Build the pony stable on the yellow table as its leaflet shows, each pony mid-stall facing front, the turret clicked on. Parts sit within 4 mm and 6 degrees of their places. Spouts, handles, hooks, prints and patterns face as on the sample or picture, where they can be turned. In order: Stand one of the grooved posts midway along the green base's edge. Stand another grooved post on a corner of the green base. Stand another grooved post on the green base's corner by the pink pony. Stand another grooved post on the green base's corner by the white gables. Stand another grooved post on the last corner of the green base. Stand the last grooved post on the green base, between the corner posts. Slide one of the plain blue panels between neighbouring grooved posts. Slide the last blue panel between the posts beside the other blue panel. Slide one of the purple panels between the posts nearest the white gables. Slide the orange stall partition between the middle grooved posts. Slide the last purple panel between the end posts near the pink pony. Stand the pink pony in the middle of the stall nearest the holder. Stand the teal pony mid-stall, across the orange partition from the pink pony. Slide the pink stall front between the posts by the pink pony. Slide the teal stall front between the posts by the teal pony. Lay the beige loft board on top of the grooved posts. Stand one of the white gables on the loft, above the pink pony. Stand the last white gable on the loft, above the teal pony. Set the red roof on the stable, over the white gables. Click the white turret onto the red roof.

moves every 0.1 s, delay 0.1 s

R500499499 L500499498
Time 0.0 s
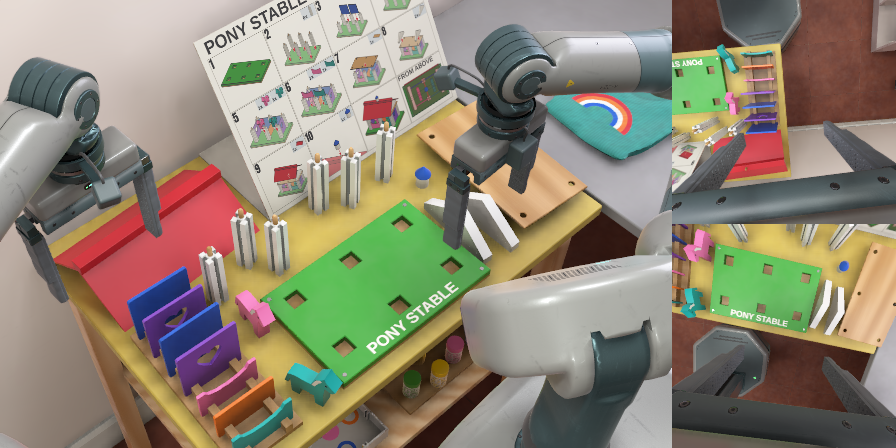C551 R550740449500600500571500570128e628699470 L430723415500600500429500429128e406666334

B500497500
B499489500
B498477500
B498465500
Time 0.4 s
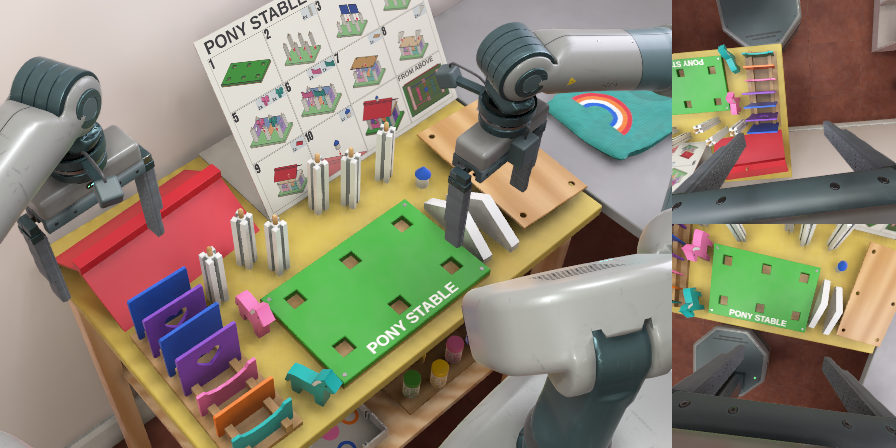C551 R551740449500600500571500570128e629699471 L431723416500600500429500429128e407666336

B497455500
L503499502 B497446500
B496439501
R501499499 B496434501
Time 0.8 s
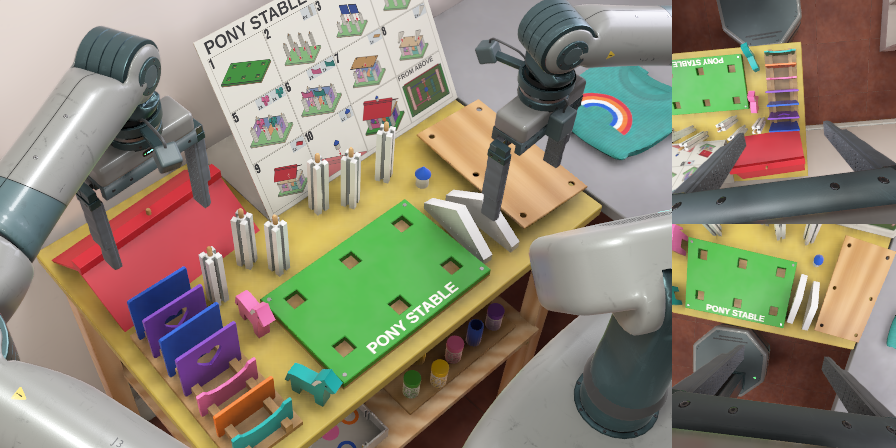C551 R564740461500600500571500570128e642699483 L444723427500600500429500429128e420666347

B496432500
B496432500
B496433500
B496436500
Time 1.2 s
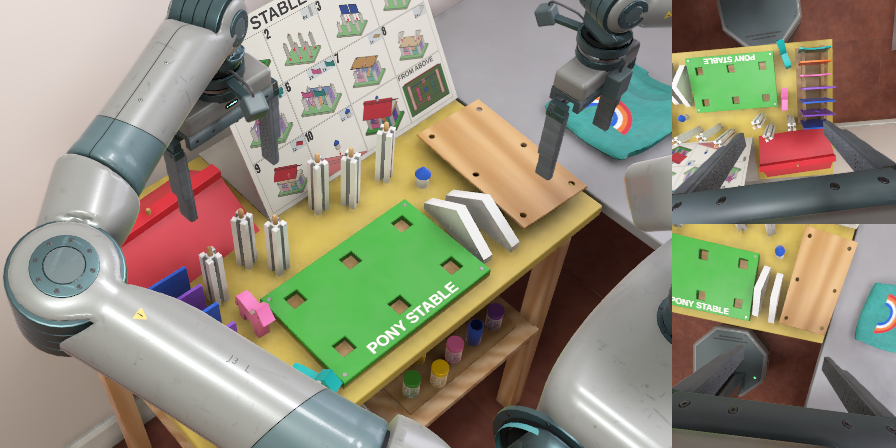C551 R586740480500600500571500571128e663699501 L465722446500600500429500429128e441666365

B496441500
B496449500
B497458500
B498469500
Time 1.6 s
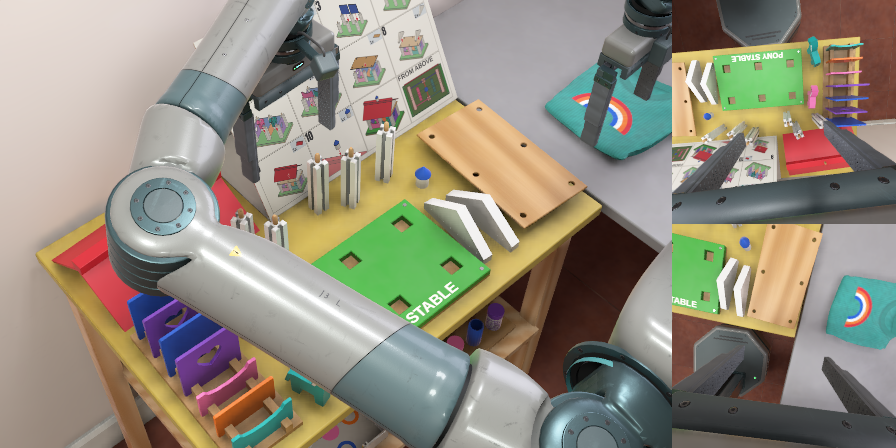C551 R604741496500600500571500571128e681699517 L484723462500600500429500429128e459666381

B499480500
hold
hold
hold
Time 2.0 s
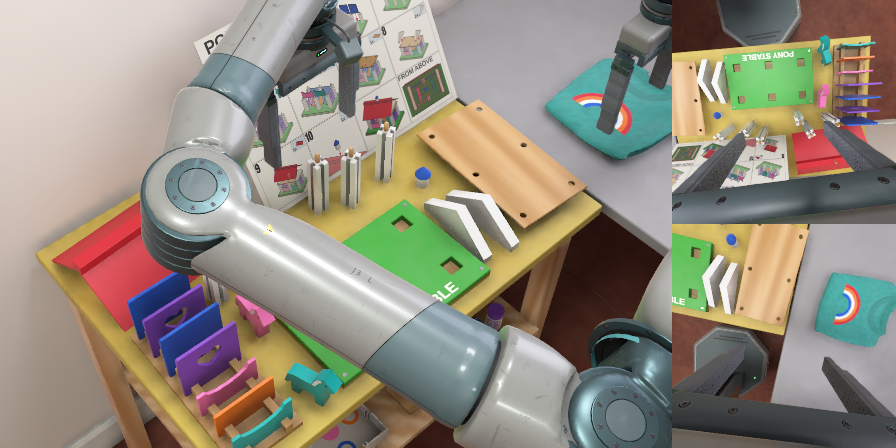C551 R611741502500600500571500571128e688699524 L491723469500600500429500429128e466666387

hold
hold
hold
hold
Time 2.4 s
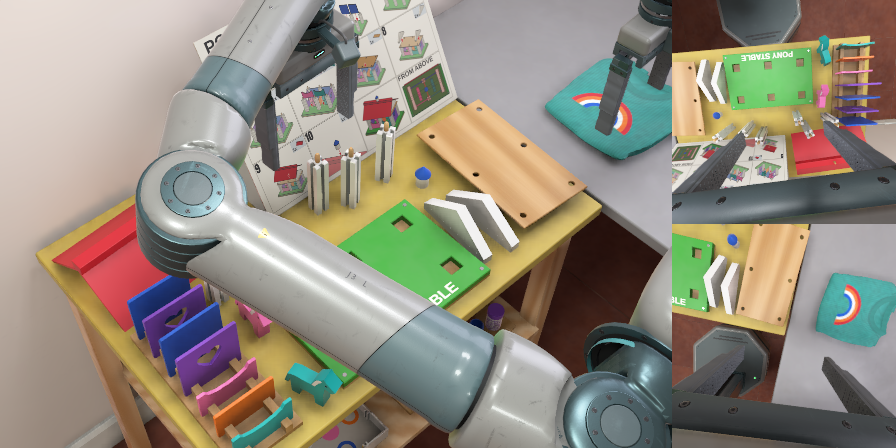C551 R611740502500600500571500571128e688699523 L491723468500600500429500429128e466666387

hold
hold
L497507498500500500460
L494516498500499500460
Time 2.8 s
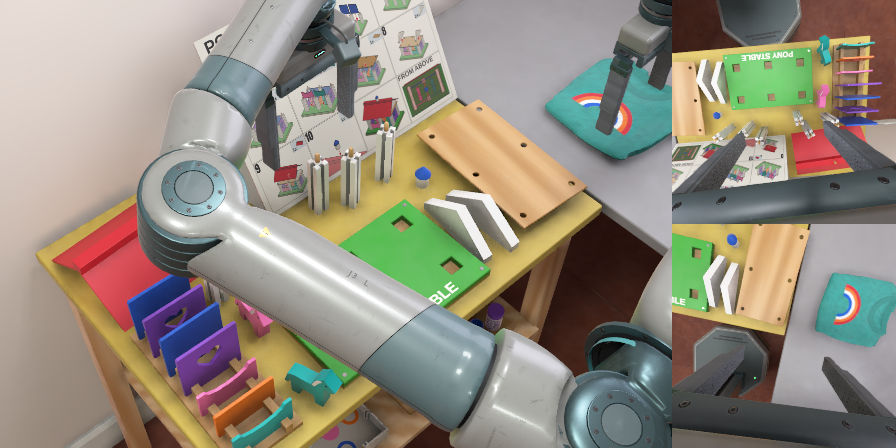C551 R611740502500600500571500571128e688699523 L490723468500600500429500429125e466666387

L487533498500498500460
L481547497500497500460
L476558496500496500471
L474563496501496500500e490537493
